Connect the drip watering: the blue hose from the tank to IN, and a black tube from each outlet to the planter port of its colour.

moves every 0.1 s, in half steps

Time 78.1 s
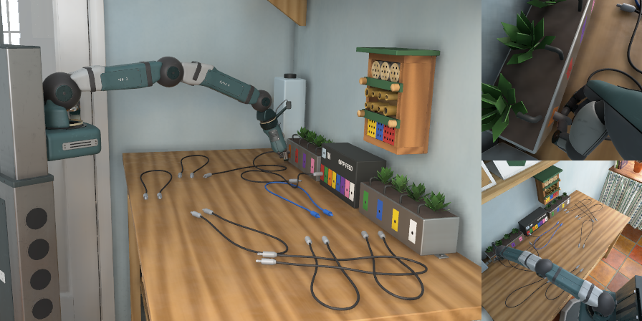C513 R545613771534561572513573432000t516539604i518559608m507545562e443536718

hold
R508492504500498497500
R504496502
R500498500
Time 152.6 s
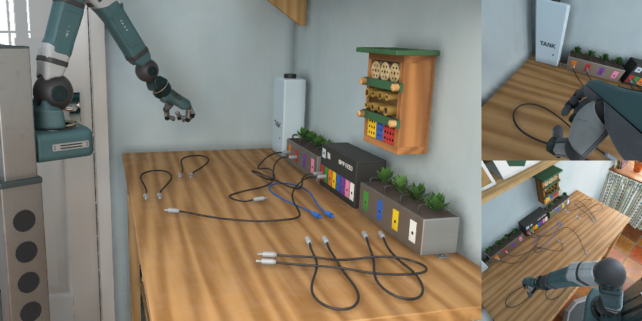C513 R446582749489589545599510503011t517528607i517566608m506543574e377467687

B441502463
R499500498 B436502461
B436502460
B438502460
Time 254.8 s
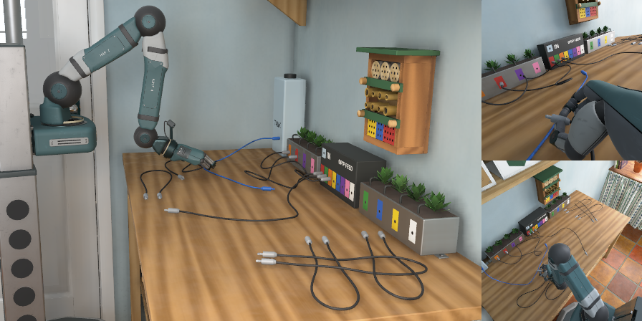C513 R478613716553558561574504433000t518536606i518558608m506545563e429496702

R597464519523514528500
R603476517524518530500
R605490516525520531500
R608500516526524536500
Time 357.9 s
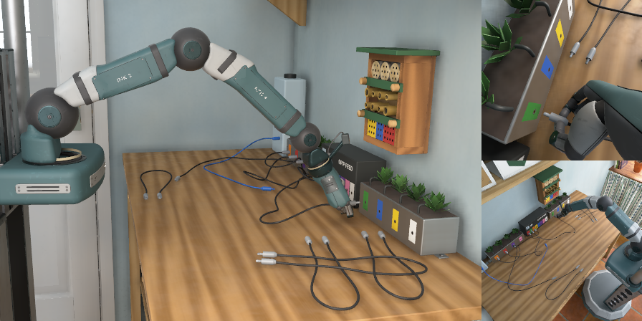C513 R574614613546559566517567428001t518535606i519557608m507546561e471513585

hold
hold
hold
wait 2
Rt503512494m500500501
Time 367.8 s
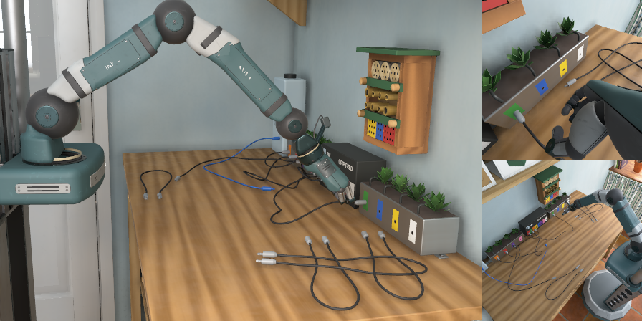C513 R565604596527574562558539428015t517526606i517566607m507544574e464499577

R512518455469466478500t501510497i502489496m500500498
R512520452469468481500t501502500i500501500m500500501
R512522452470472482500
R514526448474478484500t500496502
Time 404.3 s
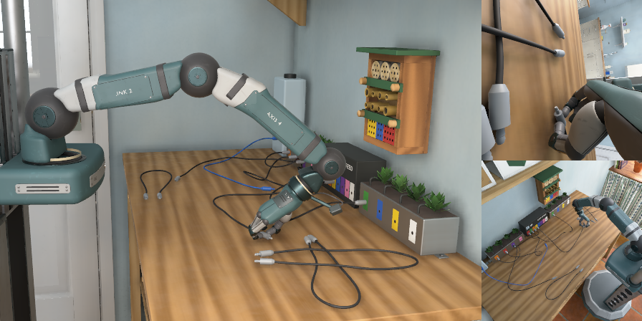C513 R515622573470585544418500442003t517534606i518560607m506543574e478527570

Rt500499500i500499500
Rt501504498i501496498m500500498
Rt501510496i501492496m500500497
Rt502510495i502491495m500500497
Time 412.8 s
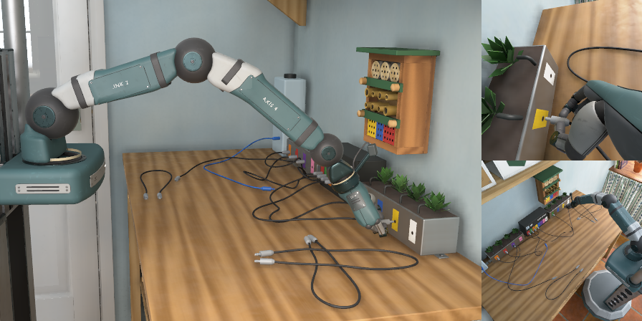C513 R587613574561556556510564424001t517536607i518558609m506546562e475519569

R507500503498496497500
R510502503
R510500503
R508500501
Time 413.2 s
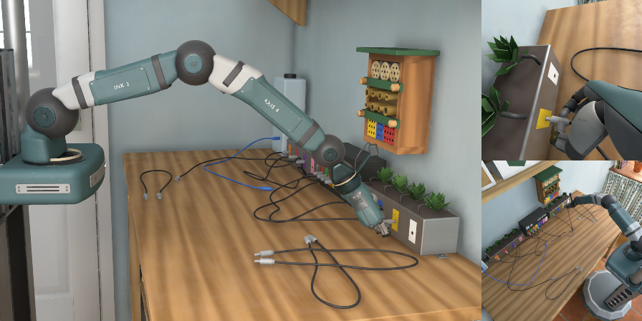C513 R588613574560556557513563424001t517536607i518558609m506546562e476520569

R507498503
Rt503517490i504484489m500499501
Rt503519488i504481487
Rt504522486i505479485
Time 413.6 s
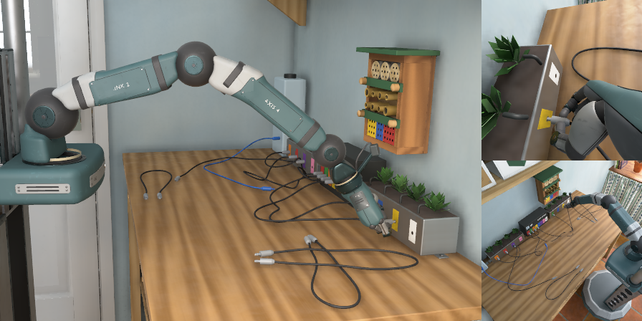C513 R589613575560556557512564424001t517536606i518558609m506545562e476521569

Rt505524484i506477483
R506498501t505527480i506474479
R511496505
R517492507
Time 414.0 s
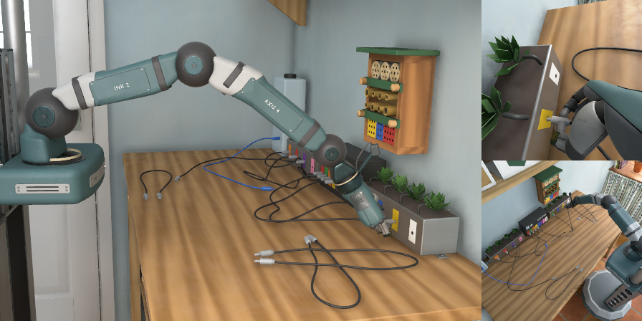C513 R589613575560556557512564424000t517536606i518558609m506545563e476521569

R523492511
R525490514502500499500
R527492513
R524492510t507525482i507473478
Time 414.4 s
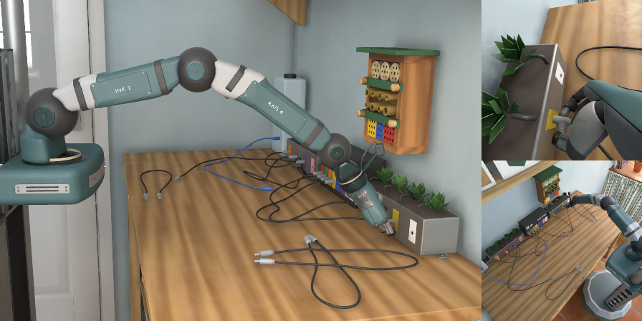C513 R592613576560556557511564424000t515537605i518559610m506545563e477524569

R521490509
hold
hold
R513492505
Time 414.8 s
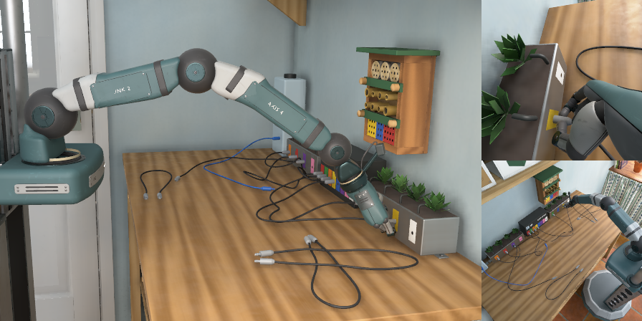C513 R592613576560556557511565424000t515538605i518559609m506545563e477525569

R507496503
R500496500499498498500
R496498501
R496498501
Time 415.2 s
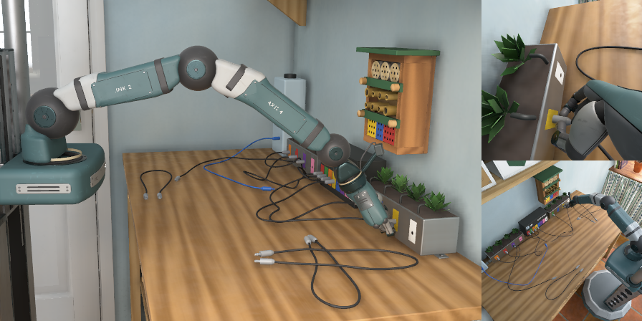C513 R591613576560556557512564424000t517537606i518559609m506545563e477523569

hold
Rt505525481
hold
Rt503520487i505478485
Rt501507496i502492496
Rt500499500i500501500
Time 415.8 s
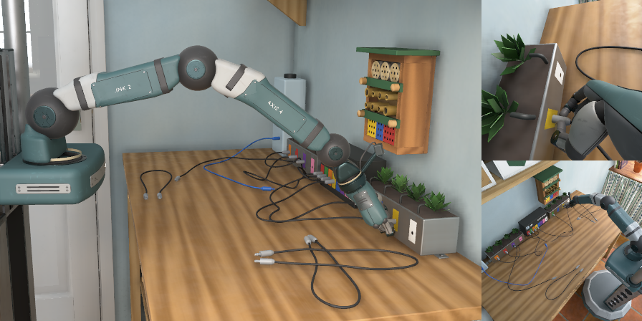C513 R591613576560556557512564424000t517537606i518559610m506545563e477523569

Rt500497500i499503500
Rt500494501i499505500
Rt499483501i498516498m500499505
R499500498t498480502i497523498m500499506
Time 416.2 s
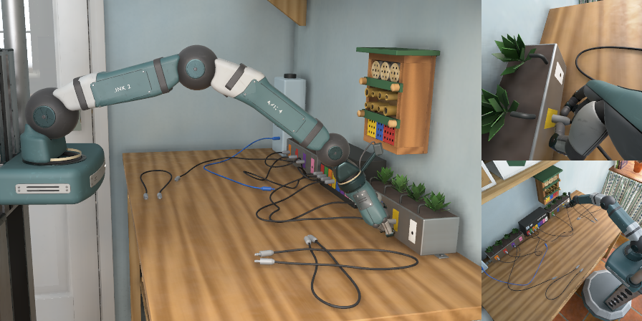C513 R591613576560556557512564424009t517531607i517565609m506545563e477523569

Ri498516499m500500506
Rt499492501i499506500m500500506
Rm500500506
hold
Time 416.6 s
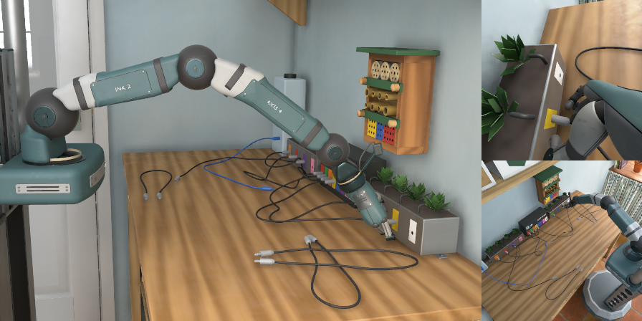C513 R591613576560556557512564424032t515515608i515581609m506544570e477523569

Rm500500504
Rt501499500m500500503
Rm500500503
hold
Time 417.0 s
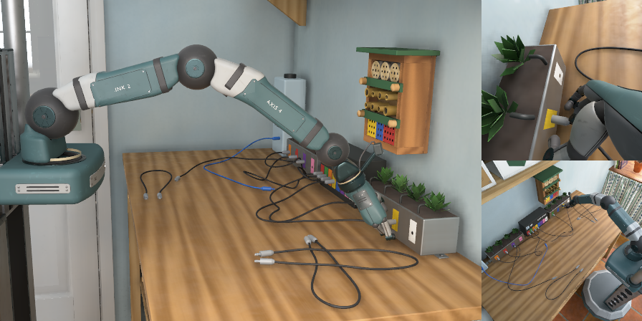C513 R591613575560556557512564424032t516514608i515580609m507543575e477522569

Rm499501502
R499498498
R487488489500502500500
R473478480
R458466479500502500500m500500499
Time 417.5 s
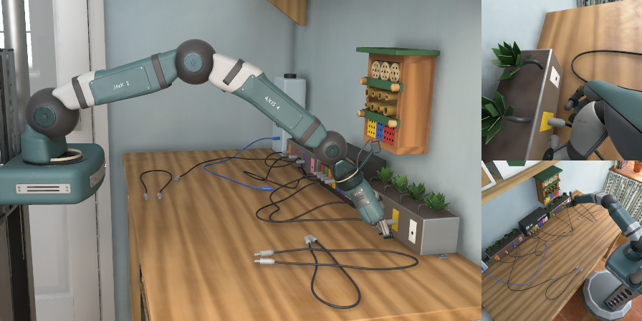C513 R588611573561556556511564424033t516514608i515580609m506544576e475518568

R447462481500502500500
R442460485500502500500
R441462486500502500500
R449466487500502500500
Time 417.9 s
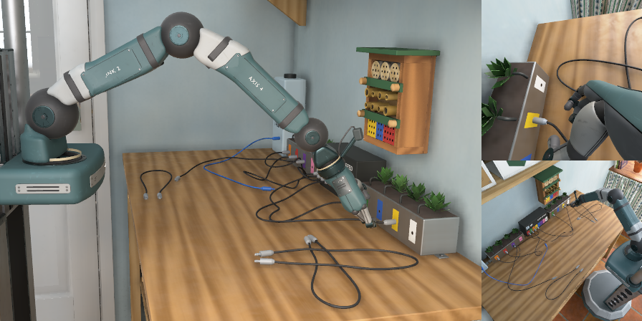C513 R577603570562556555510564424033t516514608i515580609m506544575e468504567

R461474491
R478486496
hold
hold
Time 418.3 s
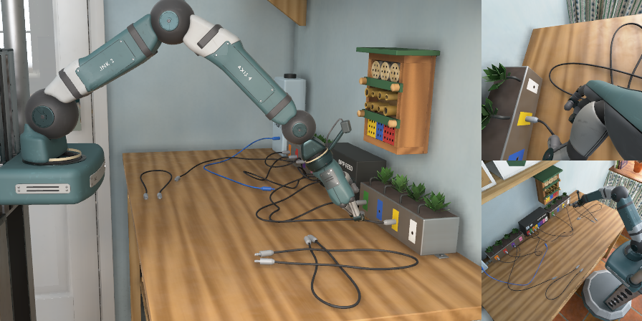C513 R571599568562556554510563423033t516514608i515580609m506544575e464498566

hold
R493498500491486501500t499497504i499504508
R486496501481470504500t500493512i500512517
R477492499470456507500t499488515
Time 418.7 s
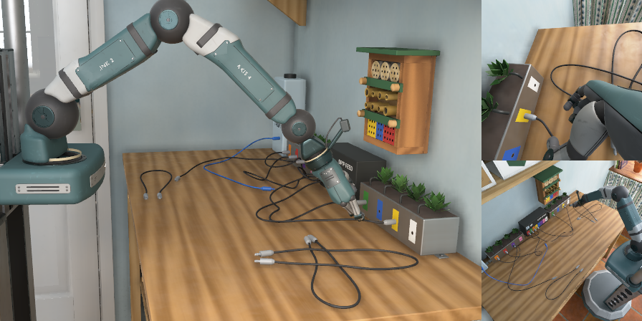C513 R570599568556561556517558421038t516511613i514585618m506544575e463497566

R473492500466446507500t501491511
R467494499461440508500
R468492496461438508500t502498502
R467492495461436511500
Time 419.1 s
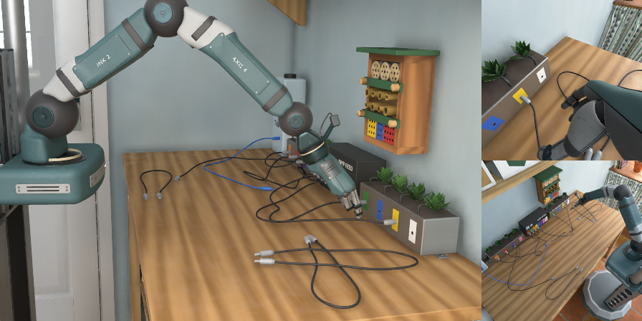C513 R562598568529578555547539421051t517502624i515592626m506544575e460494565

R467492492461434511500t500499500
R466492490463434510500t498499500
R465492488464434508500t498500500
R465490488464432508500
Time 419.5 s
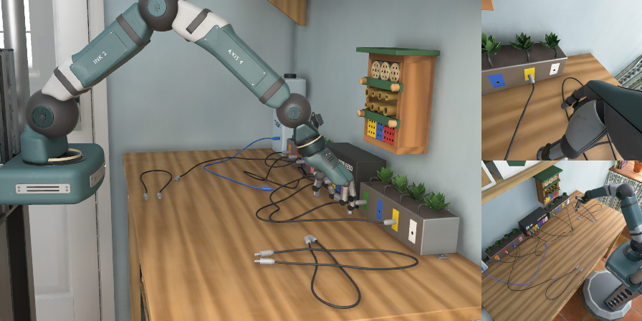C513 R554597565500592538578524443052t516501625i515592626m506544575e458491565

R462494485465432510500
R457500484465432510500
R450506482467436509500
R440522484477454506500
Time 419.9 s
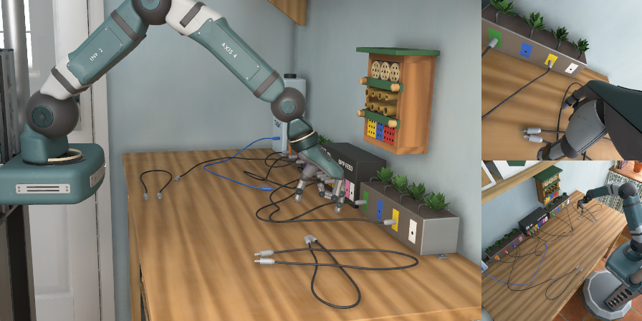C513 R544597561482598510596520480051t515502625i515592626m506544575e454488564

R436536489488476504500
R444538494495490503500
R458530496498498501500
R476518498
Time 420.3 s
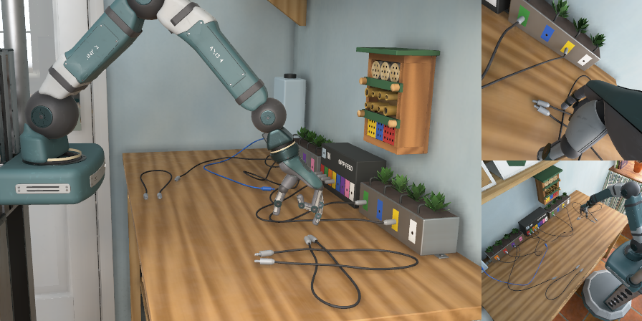C513 R534603559480598502597521490051t515502625i515592626m506544575e452485564

hold
hold
R500500500
R500502503
R501516514500498500500
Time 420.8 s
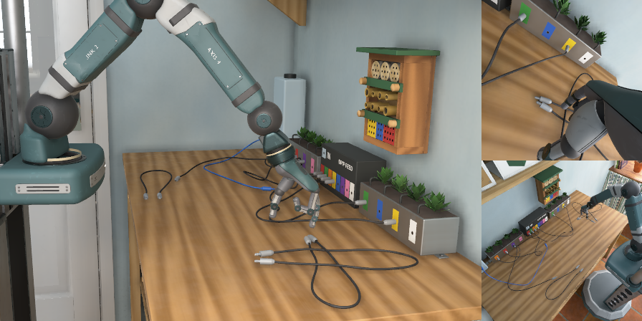C513 R532605559480598502597520490051t515502625i515592626m506544575e452485564

R501530526501494502500
R503538525
R502536516500496500500
R501534509
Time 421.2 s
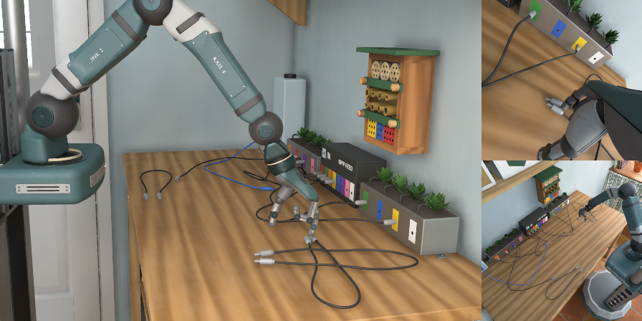C513 R532612563479598502597521493051t515502625i515592626m506544575e456489565

R506528505
R523516508500498500500
R535510512
R545502512500498500500
